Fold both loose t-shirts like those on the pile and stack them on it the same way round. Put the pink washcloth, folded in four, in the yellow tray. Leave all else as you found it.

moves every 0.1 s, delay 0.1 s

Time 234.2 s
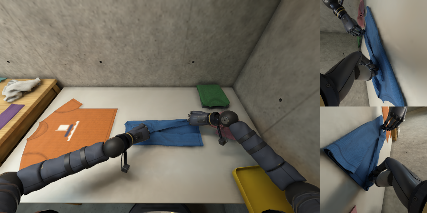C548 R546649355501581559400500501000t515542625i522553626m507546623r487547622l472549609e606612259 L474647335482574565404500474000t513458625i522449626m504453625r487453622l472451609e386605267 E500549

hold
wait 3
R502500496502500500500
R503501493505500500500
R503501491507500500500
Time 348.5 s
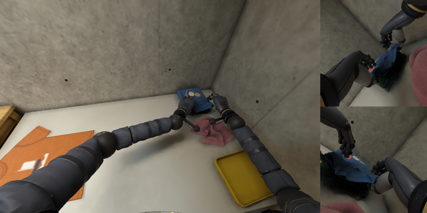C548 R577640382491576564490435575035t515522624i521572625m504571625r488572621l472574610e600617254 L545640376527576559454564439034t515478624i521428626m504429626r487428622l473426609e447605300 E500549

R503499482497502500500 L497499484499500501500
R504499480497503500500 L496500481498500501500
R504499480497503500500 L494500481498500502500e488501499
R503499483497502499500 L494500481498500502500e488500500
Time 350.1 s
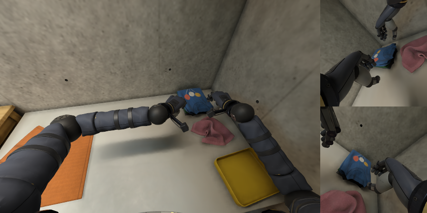C548 R567622364504592538487463592034t515522624i521572625m504571625r488572621l472574610e605614256 L523622353518592534440538429034t515478624i521428626m504429626r487428622l473426609e420589308 E500549

R501500500
R498500500500499500500 L497501500500501501500
R487500497499495498500 L483501500499504502500
R477501494497491497500 L468501500498508503500
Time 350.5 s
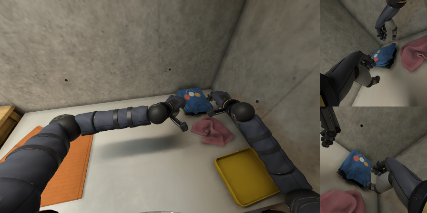C548 R566622363503592538486463592034t515522624i521572625m504571625r488572621l472574610e604614257 L522622353517593534439537430034t515478624i521428626m504429626r487428622l473426609e416588308 E500549

R472501492497489497500 L460501499498510504500
R472500492497488496500 L460501499499511504500e460475491
R472501492497488496500 L461500499499511504500e463472490
R473501493497488496500 L461501499498510504500e466472489
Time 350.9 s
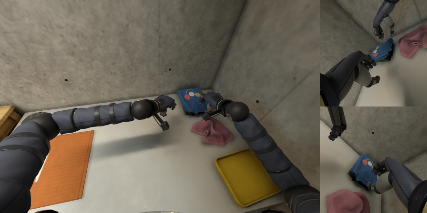C548 R555622360503594534469468589034t515522624i521572625m504571625r488572621l472574610e604612261 L506623353516594530427532439034t515478624i521428626m504429626r487428622l473426609e400578304 E500549

R472501492497488496500 L461502498498510504500
R472501492497488496500 L461502499499511505500
R472501492498488496500 L461501499499511505500
R472501492498488496500 L461501499499510505500
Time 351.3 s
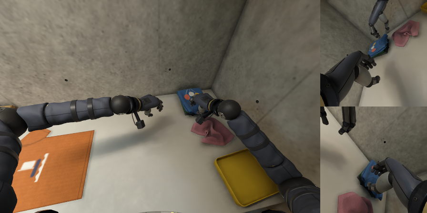C548 R543623357503595531451475584034t515522624i521572625m504571625r488572621l472574610e602612266 L489623352514596526417526451034t515478624i521428626m504429626r487428622l473426609e387566299 E500549

R472501492498488496500 L461501499500510505500
R473501492499488496500 L461501498500511504500e483467487
R472501492499488496500 L461501498500511504500e486473487
R472501492499488495500 L461501499500510505500
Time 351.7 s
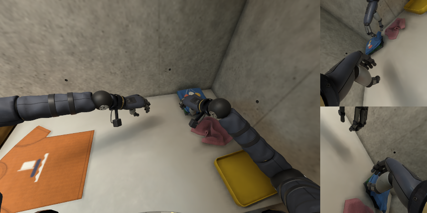C548 R530623353504596529435480574034t515522624i521572625m504571625r488572621l472574610e598611272 L471623352512596524409520465034t515478624i521428626m504429626r487428622l473426609e379553293 E500549

R472501492499488495500 L462502499500511505500
R474502492499488496500 L465502498500511504500
R484501495500493497500 L478500498500507502500
R495500499500498499500 L493500499
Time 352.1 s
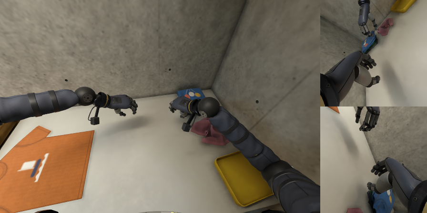C548 R519624350505596529423486562034t515522624i521572625m504571625r488572621l472574610e594611277 L456624352509597523403515478034t515478624i521428626m504429626r487428622l473426609e374556285 E500549

hold
hold
hold
hold
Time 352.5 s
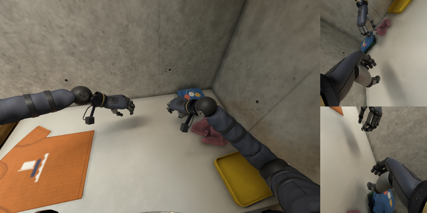C548 R519625350506596529422486561034t515522624i521572625m504571625r488572621l472574610e594611277 L455625352509597523403514479034t515478624i521428626m504429626r487428622l473426609e373556285 E500549

B497500500
B487500500
B474500500
B461500500
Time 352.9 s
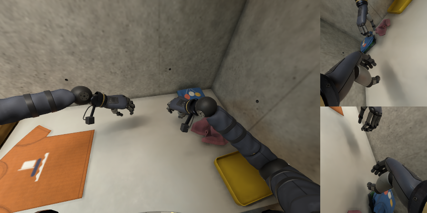C548 R519625350506596528422486561034t515522624i521572625m504571625r488572621l472574610e594611274 L455625351509597522403514479034t515478624i521428626m504429626r487428622l473426609e374556282 E500549

B451500500
B443500500
B439500500
B438500499
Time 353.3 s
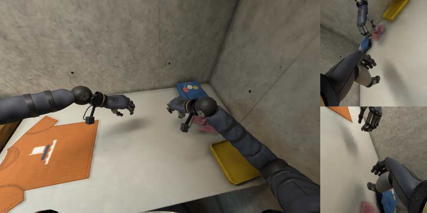C548 R519625350506596529422486561034t515522624i521572625m504571625r488572621l472574610e594611274 L455625352509597523403514479034t515478624i521428626m504429626r487428622l473426609e374556282 E500549

B441500499
B447500500
B456500500
B467500500
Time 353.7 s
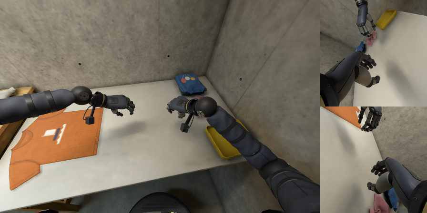C548 R519624351506596529422486561034t515522624i521572625m504571625r488572621l472574610e594611276 L455624352509597523403514479034t515478624i521428626m504429626r487428622l473426609e374556284 E500549

B480500500
B493500502
B500500509
B501500522
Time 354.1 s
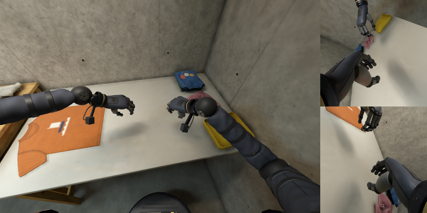C548 R519624351505596529422486561034t515522624i521572625m504571625r488572621l472574610e593611279 L455624352509597523403514479034t515478624i521428626m504429626r487428622l473426609e373556285 E500549

B500500536
R498498498 L497499498 B500500548
R497498498 L497499498 B500500558
R498500500500499500500 B500500566
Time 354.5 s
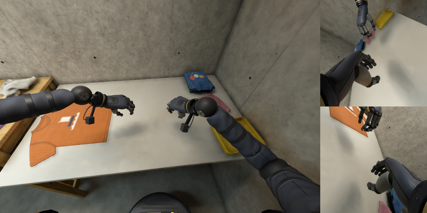C548 R519624350505596529422486561034t515522624i521572625m504571625r488572621l472574610e592611280 L455624352509597523403514479034t515478624i521428626m504429626r487428622l473426609e372556282 E500549

L500500500 B500500571
B500500575
B500500576
B500500574
